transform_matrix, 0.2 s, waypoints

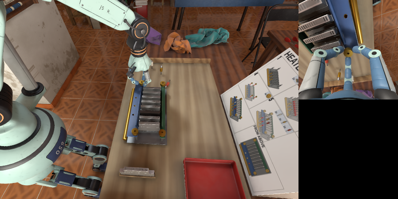R 410 247 90, 0 0 -100, -67 74 0, 27, tips 0 -21 146, 19 11 146, -19 11 146. Base. Camera 488 -250 566, -6 63 -77, 100 5 -3
matrix: -0.742 -0.671 0.003 0.410 -0.671 0.742 -0.001 0.247 -0.001 -0.003 -1.000 0.090; gripper: 0.027; thumb: 0.000 -0.021 0.146; index: 0.019 0.011 0.146; middle: -0.019 0.011 0.146
base: 0.000 0.000 0.000

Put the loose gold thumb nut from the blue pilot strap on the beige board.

matrix: -0.730 -0.683 0.003 0.410 -0.683 0.730 -0.001 0.247 -0.001 -0.003 -1.000 0.091; gripper: 0.019; thumb: 0.000 -0.017 0.146; index: 0.015 0.009 0.146; middle: -0.015 0.009 0.146
